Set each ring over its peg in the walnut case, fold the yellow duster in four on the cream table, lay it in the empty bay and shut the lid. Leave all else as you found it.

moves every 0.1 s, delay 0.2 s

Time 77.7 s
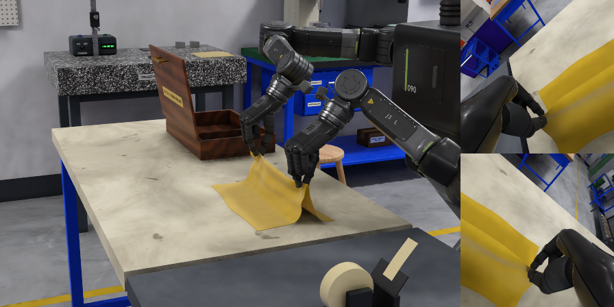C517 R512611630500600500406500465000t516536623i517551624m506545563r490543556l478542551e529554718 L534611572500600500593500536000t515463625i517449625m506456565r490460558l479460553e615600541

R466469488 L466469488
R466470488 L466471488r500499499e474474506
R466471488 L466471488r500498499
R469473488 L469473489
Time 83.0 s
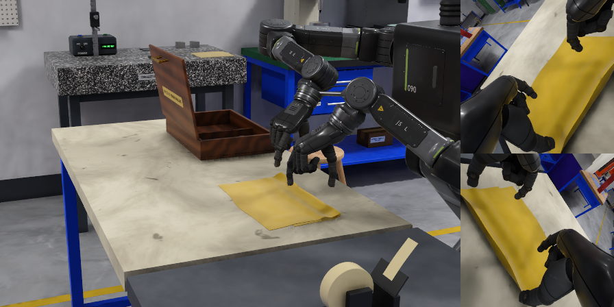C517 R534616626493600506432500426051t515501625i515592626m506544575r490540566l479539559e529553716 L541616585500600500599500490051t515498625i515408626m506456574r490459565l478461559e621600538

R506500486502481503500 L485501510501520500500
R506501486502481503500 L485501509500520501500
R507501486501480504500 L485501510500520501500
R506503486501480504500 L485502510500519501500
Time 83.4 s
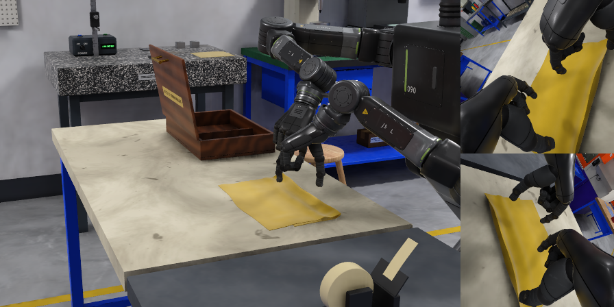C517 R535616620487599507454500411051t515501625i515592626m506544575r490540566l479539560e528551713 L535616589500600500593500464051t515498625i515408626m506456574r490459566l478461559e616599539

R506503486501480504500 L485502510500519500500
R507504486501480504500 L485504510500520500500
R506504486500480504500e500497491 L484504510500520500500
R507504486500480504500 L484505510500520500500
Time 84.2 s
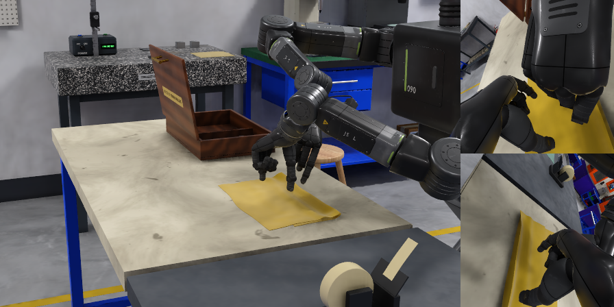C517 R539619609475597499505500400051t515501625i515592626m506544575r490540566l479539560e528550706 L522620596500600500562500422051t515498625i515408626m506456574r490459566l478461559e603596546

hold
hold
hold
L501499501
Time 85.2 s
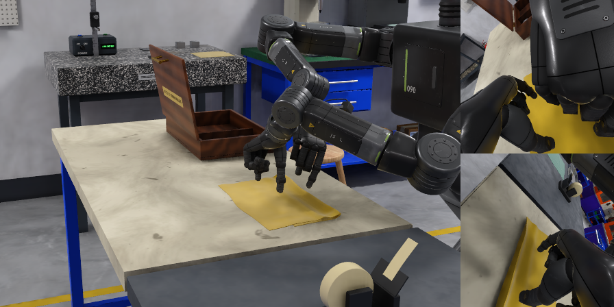C517 R540620606473596495519500402051t515501625i515592626m506544575r490540566l479539560e528549703 L519621598500600500551500414051t515498625i515408626m506456574r490459566l478461559e598595550

R502520498t500504500i500496500 L502521497t500496500i500504500
R501517499t500504500i500496500e500510495 L502518499500499500500t500496500i500504500
R501514501 L501513500i500504500
R501507501t500503500i500496500 L501507501t500497500i500504500
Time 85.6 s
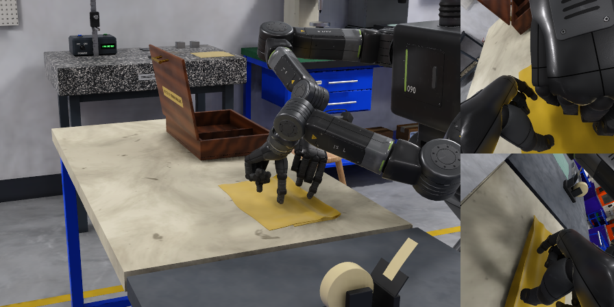C517 R541628604473596495521500402045t515505625i515588626m506544575r490540566l479539560e528554701 L520628596500600500553500415045t515494625i515413625m506456574r490459566l478461559e601598550

R502503501t500503500i500496500 Lt500497500i500505500
Ri500496500 Lt500496500i500505500
Rt502504500i501496500 Li500505500
Ri501495500 Li500505500
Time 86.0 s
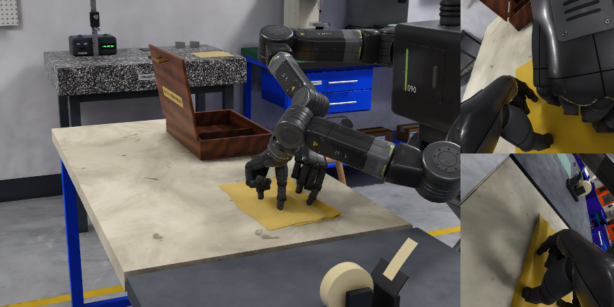C517 R541631604473596494521500402041t513508624i514584626m506544575r490540566l479539560e528556701 L520631596500600500553500415040t514493624i515418625m506456574r490459566l478461559e601599551

Rt502504500 Lt500496500i500505500
Rt502504500i501495500 Lt500495500i500505500
Rt501504500i500495500 Li500506500
Rt501504500i500495500 Lt500495500i500506500
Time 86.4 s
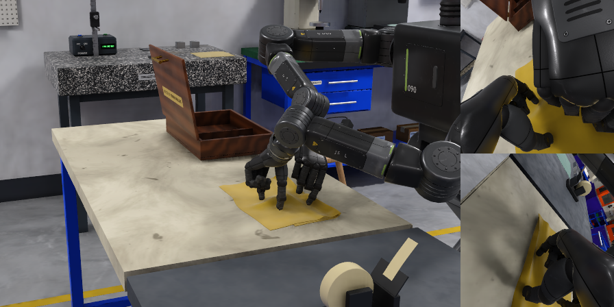C517 R541631604473596494521500402038t513510624i515582625m506544575r490540566l479539560e528556701 L520631596500600500553500415037t515492624i514422626m506456574r490459566l478461559e601599551

Rt501505500i500495500 Lt500495500i500506500
Ri501495500 Lt500495500i500506500
Rt502504500i501494500 L501503500t500494500i500507500
Rt502504500i501494500 Li500507500
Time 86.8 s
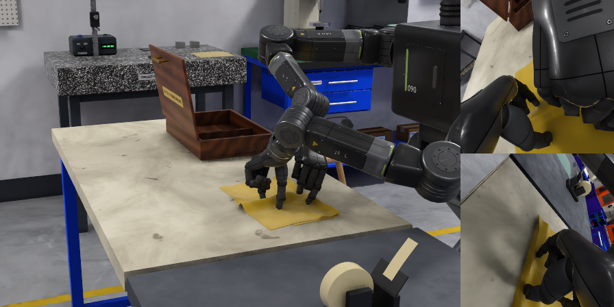C517 R541631604473596494521500402033t513513624i514578626m506544575r490540566l479539560e528556701 L520631596500600500553500415032t515489624i514427626m506457574r490459566l478461559e601599551

Rt502505500i501494500 Lt500494500i501507500
Ri500494500 Lt500494500i501507500
Rt501505500i500493500 Lt500494500i501507500
Ri500493499 Lt500494500i501507500
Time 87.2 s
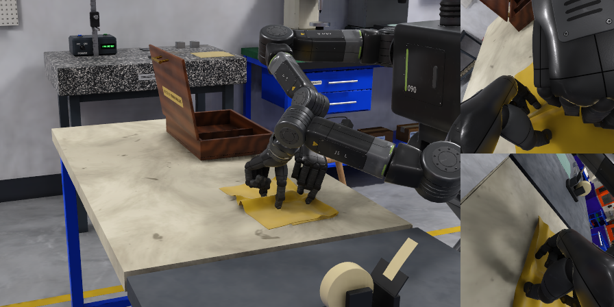C517 R541631604473596494521500402028t514516624i515575626m506544575r490540566l479539560e528556701 L520631596499600500553500415025t515486624i515434626m506457574r490459566l478461559e601599551

Rt501504500i501492499 Lt500494500i501508499
Rt501504500i501493499 Lt500494500i501508499
Rt501505500 Lt500494500i501507500
Ri500496500 Lt500493500
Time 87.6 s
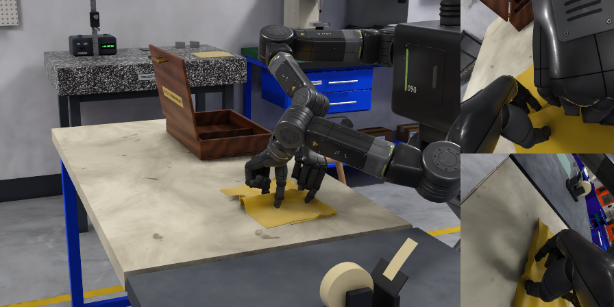C517 R541631604473596494521500402022t514519624i514569625m506544574r490540566l479539560e528556701 L520631596499600500553500415017t516481625i516442626m506456574r490459566l478461559e601599551

Rt501505500i500496500 Lt499493500i500505499
Rt502505500i501496500 Lt499492500i500505499
Rt502505500i501495500 Lt499492500
Rt501505500i501494500
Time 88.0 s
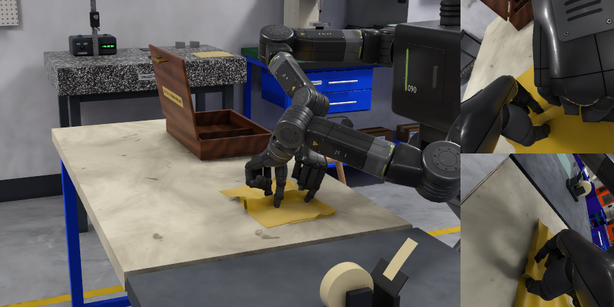C517 R541631604473596494521500402017t514523624i515566625m506544574r490540566l479539560e528556701 L520631596500600500553500415010t516477625i517449625m506456574r490459566l478461559e601599551

Rt501505500i501494500 Lt500490498i501504498
Rt501505500i501493499 Lt500486497i501508497m500500497r500500498l501500498
Rt501505500i501491499 Lt501484496i502509496r500500497
Rt500505500 Lm500500497l501500497
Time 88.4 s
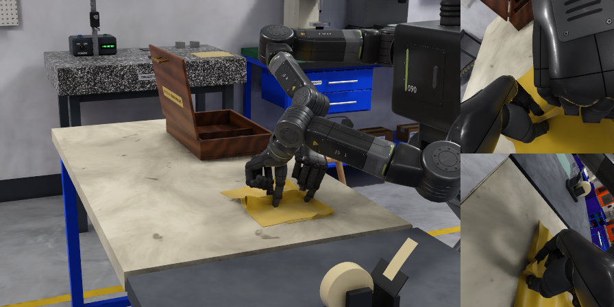C517 R541631604473596494521500402011t514527624i515563626m506544574r490540566l479539560e528556701 L520631596500600500553500415001t516472625i518455624m506456574r490459566l478461559e601599551

Rt500506500i501492500 Li501509496m500500497r500500497
Rt500506500i501491499 Lt500486496m500500497r500500497l501500498
Rt501507499i502490498 Lm500500497l500500498
Rt501507499i502489497 Lm500500497r500500497l500500498
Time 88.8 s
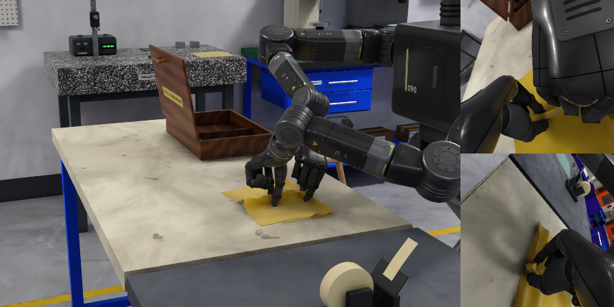C517 R541631604473596494521499402004t514532625i515559627m506544574r490540566l479539560e528556701 L520631596500600500553500415000t516469625i521455624m506456570r490459562l479461556e601599551

Rt501507500i501495499 Lm500500497l500500498
Rt501503499i500496499 Lm500500497r500499497l500499498
Rt502509497i501491497m500500499r500500499l500500499 Lm500500497l500499498
Rt503513496i503485495m500500497r500500497l500500497 Lm500499498
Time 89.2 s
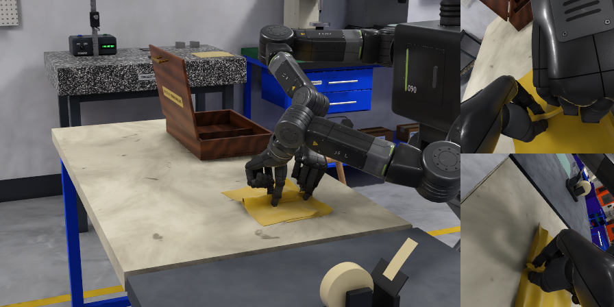C517 R541631604473596494520500402000t513535625i517552626m506544575r490540566l479539560e528556701 L520631596500600500553500415000t515469625i519455624m506456566r490460559l479461554e601599551

Rt503515495i503484494l501500497 Lr499499499l500499499
Rm500500497r500500497 Lm500499499r499499499l500499499
Rm500500497r500500497l501501497
Rm500500497 Lr500499499l500499499
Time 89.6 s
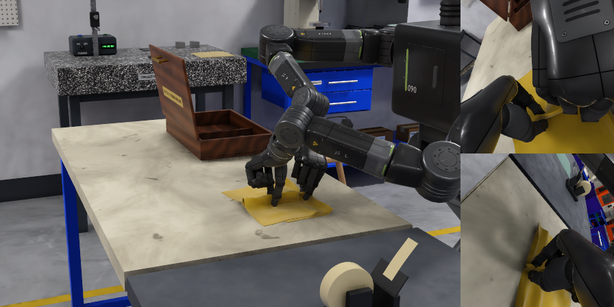C517 R541631604473596494520500402000t514536625i518552626m506544572r490540564l479539557e528556701 L520631596500600500553500415000t515469625i519455624m506456563r490459557l479459552e601599551

Rm500500497r500500497l500500498
R502500502m500500497r500500497l500500498 L500501501
R502495502m500500497l500500498 L500496501
R502488501m500500497r500501497l500501498 L500489500
R502480500m500500497 L501481499
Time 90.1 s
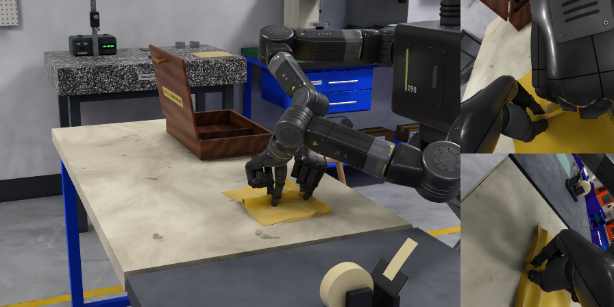C517 R541631604473596494520500402000t514536625i518551626m506544568r490540560l479540554e528556701 L520631596500600500553500415000t515469625i519455624m506455563r490457556l478458551e601599551

R503473498t502510497i500489496l500501499 L503473498
R503467496t501507498i499492497m500501499r500502499l500501500 L504467496
R504463494m500501501r500502500 L504462493
R505460491t502508498m500500502r500501501l500500502e504472494 L504461491
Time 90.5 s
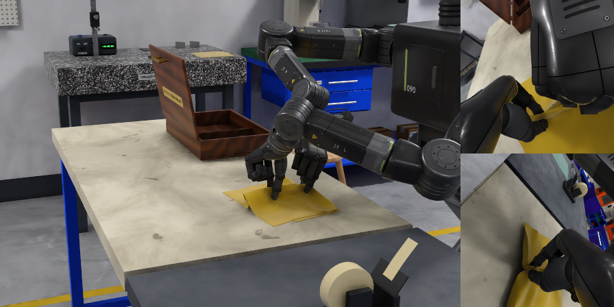C517 R541625604473596494520500402000t514536625i518551626m506544564r490541557l479541552e528552701 L520625596500600500553500415000t515469625i519455624m506455563r490457556l478458551e601597550

R505459489r500500502e505472492 L505459489e497489496
R506458487m500500502e506473490 L506458488e496478491
R507457486m500500501e506476490 L506457487e497474489
R508457485m500500501e507477489 L506456484
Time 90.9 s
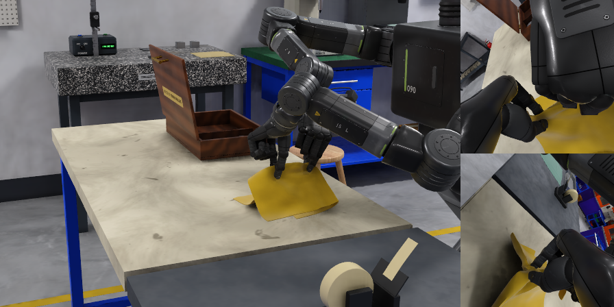C517 R542611601473596494521500402000t513535625i517551625m506544565r490542558l478541553e529542699 L521611592499600500553500415000t515469625i519455624m506455563r490457556l478458551e599592547

R507459485e507480489 L507459484
R506464486e507483488 L507463486
R505472490e505488492 L505473490
Re503493496 L503485496
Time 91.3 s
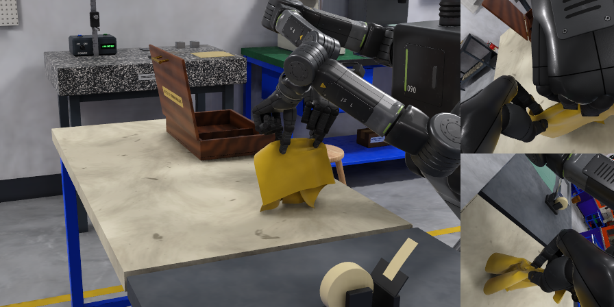C517 R545595595473596494521500402000t513535625i517551625m506544567r490542559l478541553e532533695 L524595587499600500553500415000t515469625i519455624m506455563r490457556l478458551e598582543

R501494500
hold
hold
hold
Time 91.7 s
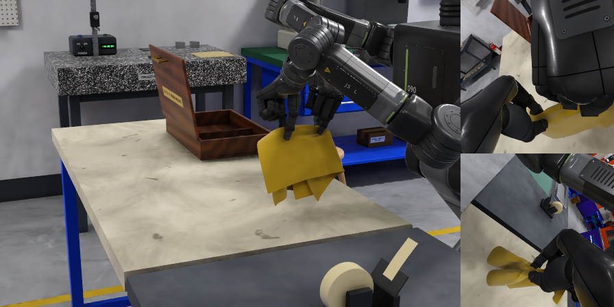C517 R546588592473596495521500402000t513535625i517551625m506544567r490542559l478541553e534530693 L525588584500600500553500415000t515469625i519455624m506455563r490457556l478458551e598579542

hold
hold
R501499502
L500499501
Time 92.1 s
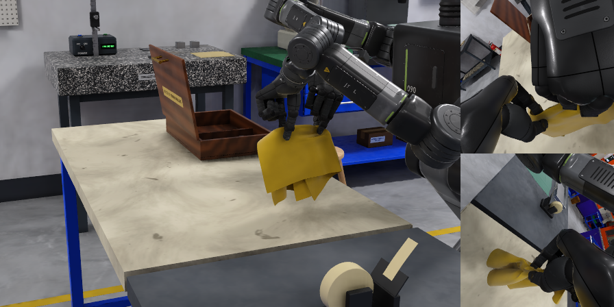C517 R546588592473596495521500402000t513535625i517551625m506544567r490542559l478541553e534530693 L525588584500600500553500415000t515469625i519455624m506455563r490457556l478458551e598579542

hold
hold
hold
hold
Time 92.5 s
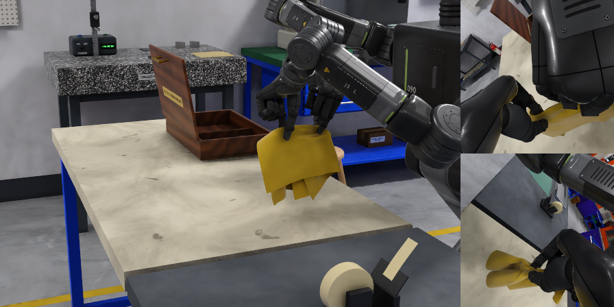C517 R546588592473596495521500402000t513535625i517551625m506544567r490542559l478541553e534530693 L525588584500600500553500415000t515469625i519455624m506455563r490457556l478458551e598579542

hold
hold
hold
hold
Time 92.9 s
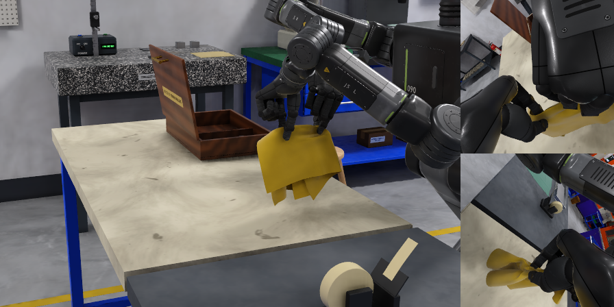C517 R546588592473596495521500402000t513535625i517551625m506544567r490542559l478541553e534530693 L525588584500600500553500415000t515469625i519455624m506455563r490457556l478458551e598579542

hold
R497509509 L498508509
R494519518 L494518518
R490527527 L490527527
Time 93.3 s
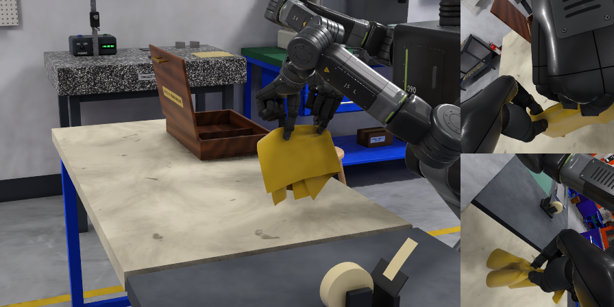C517 R546588592473596495521500402000t513535625i517551625m506544567r490542559l478541553e534530693 L525588584500600500553500415000t515469625i519455624m506455563r490457556l478458551e598579542

R489527532 L488528532
R488525535 L488525535
R487522537e497512535 L487522537
R486520538e499511537 L487520538
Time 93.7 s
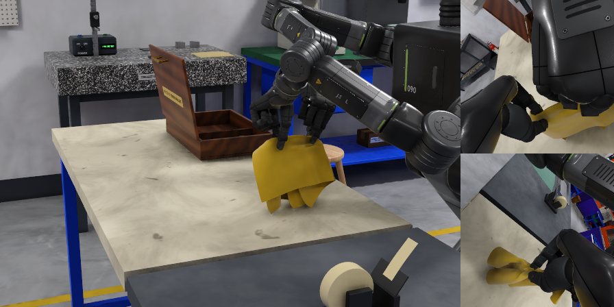C517 R543597600473596494520500402000t513535625i517551625m506544567r490542559l478541553e531535701 L521597592500600500553500415000t515469625i519455624m506455563r490457556l478458551e596583546

R486521538e501511536 L486521538
R487522536 L487522536
R487525535 L487525535
R488526534 L488525534
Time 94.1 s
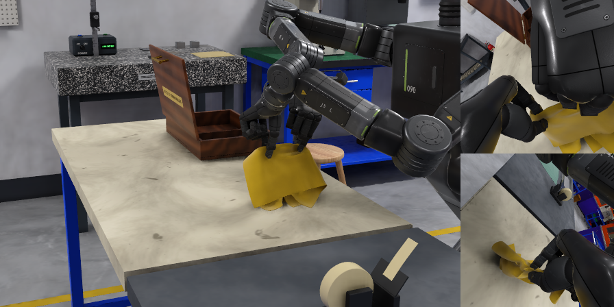C517 R537605614473596494521500402000t513535625i517551625m506544567r490542559l478541553e530539715 L516605606500600500553500415000t515469625i519455624m506455563r490457556l478458551e590587554

R488527533 L488526533
R488527533 L489527532
R488526532 L489526531
R490524530e508510524 L490524530
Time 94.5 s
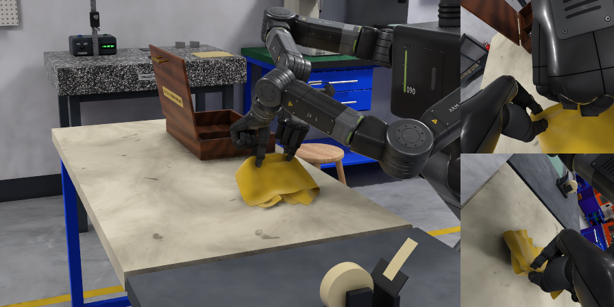C517 R532615627473596494521500402000t513535625i517551625m506544567r490542559l478541553e532546727 L511615619500600500553500415000t515469625i519455624m506455563r490457556l478458551e586591563

R491521526 L490520527
R492517522 L492517522
R494514518 L494514517
R496507511 L497508510
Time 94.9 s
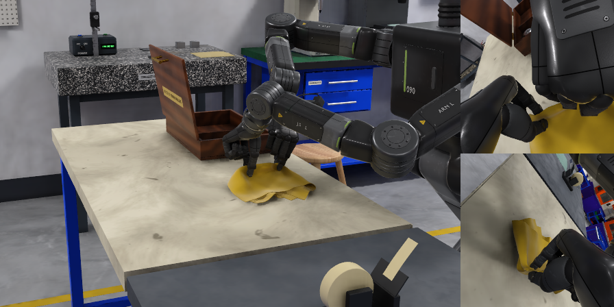C517 R527624639473596494521500402000t513535625i517550625m506544567r490542559l478541553e535551737 L506625630500600500553500415000t515469625i519455624m506455563r490457556l478458551e583594572

hold
L501499500
R502499499
hold
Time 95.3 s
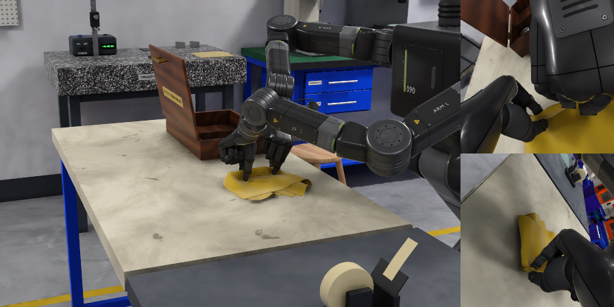C517 R525628644473596494521500402000t513535625i517550625m506544567r490542559l478541553e536553741 L504629635500600500553500415000t515469625i519455624m506455563r490457556l478458551e581595577

hold
hold
R502499498 L501498498
hold
hold
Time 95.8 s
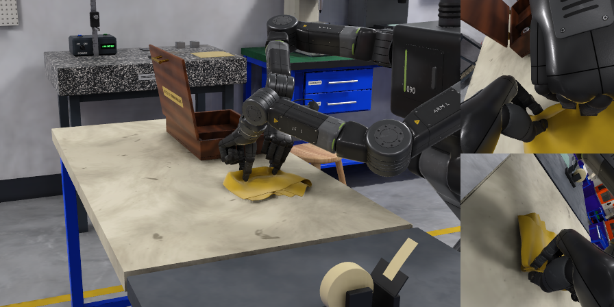C517 R525629644473596494521500402000t513535625i517550625m506544567r490542559l478541553e536553741 L504629635500600500553500415000t515469625i519455624m506455563r490457556l478458551e581595577

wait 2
Rt502506499i501496499m500500501r500499501l501499501 L501498500t501489497i500506497m500500501r500500501l500501501
R502498499t502496500i499509501m500499504r500500502l500500502 L501497499t500500499i498490502m500501505r500501502l501502502
R502497499t502484500i498522502m500500506r500500502l501499505 Lt500512500i496474503m500501509r500502505l501501505
R501496499t501480500i498525501m500500506r500497504 L502497499t500518500i497468501m500499508r500502508l501501505
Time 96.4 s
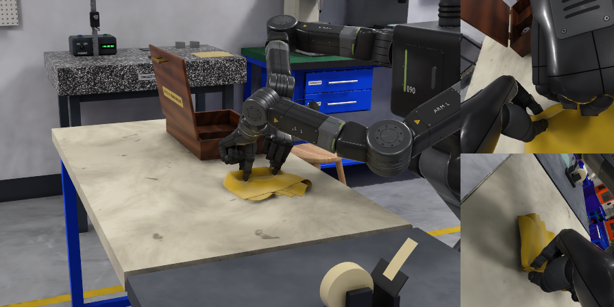C517 R525628643473596494521500402000t513535625i517550625m506544567r490542559l478541554e536553741 L504629635500600500553500415000t515469625i519455624m506455563r490457556l478458551e581595576

R501496500t500483499i499522498r500498504l501499503 L502496500m500500506r500501507
R501495500t500492499i500512498l500500502 L502495500i499488499m500501503
R501493500r500500502l500500501 L501493500m500501502r500500502l500500502
R501491499r500501502 L501491500
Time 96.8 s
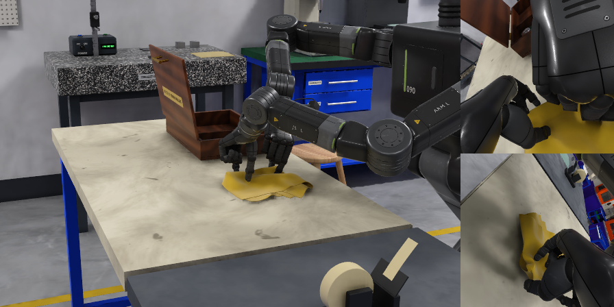C517 R525628643474596494521500402027t515517625i515574627m506544574r490539563l479540558e536552741 L504628635500600500553500415028t515483624i516425626m506455572r490460564l479460556e581594576

R501490499 L501489500
R502489499 L501489500l500501501
R501489499 L501489499
R501489500 L501489499
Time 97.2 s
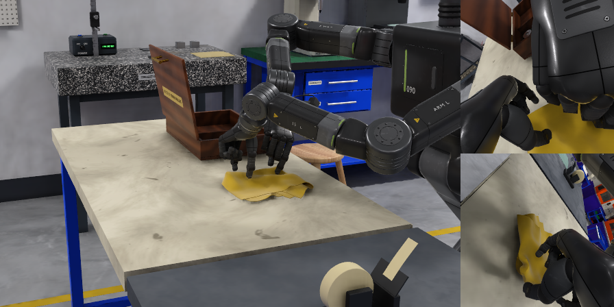C517 R525625643473596494521500402032t515514624i515579625m506544574r490540566l479540559e537551741 L504625635500600500553500415032t515486624i515421626m506456574r490460566l478460558e581593576

R501489500 L502489499l501500501
R502490500 L502490499
R501493499 L502493500
L501496500
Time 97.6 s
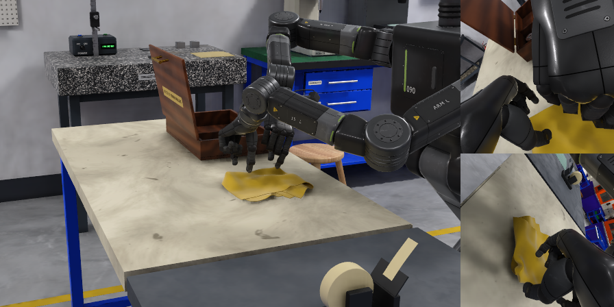C517 R525621643473596494521500402032t515514624i515579625m506544574r490540566l479540559e537549742 L504621635500600500553500415032t515486624i515421626m506456574r490460566l478461559e580592576

hold
hold
hold
L504495488500492500500t500498500i500502500
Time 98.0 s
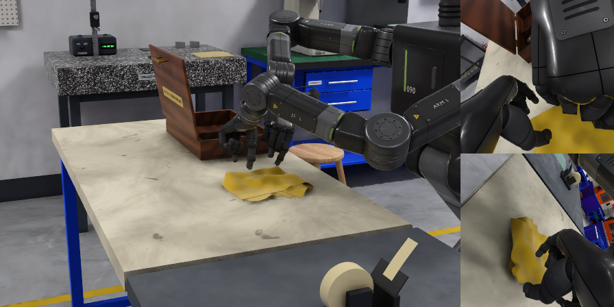C517 R525620643473596494521500402032t515514624i515579625m506544574r490540566l479540559e537549742 L504620635500600500553500415032t515486624i515421626m506456574r490460566l479461560e580591576

L506491476500485500500t500493499i500507499m500500499r500500499l500500499
L509489463500480500500t500498500i500502500m500500501r500500501l500501500e516502468
L511490460500479500500r500500501
L512492462499478500500m500500501
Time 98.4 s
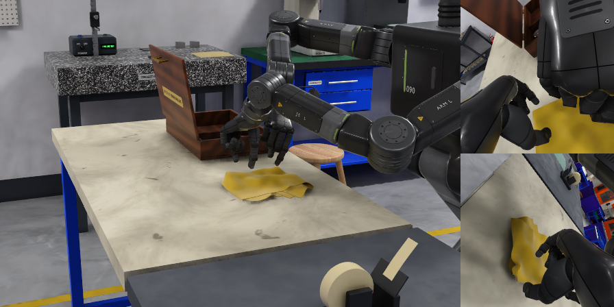C517 R525620643474596494521500402032t515514624i515579625m506544574r490540566l479540559e537549742 L505618630500600500563500422026t515482624i515425625m506456574r490460566l479461559e581592572

R502499500 L513495468499478500500i500499500
L512496473499479500500l500499500
R500499499 L512496476499479500500r500500499
R492500490501499499500 L512495477499479500500
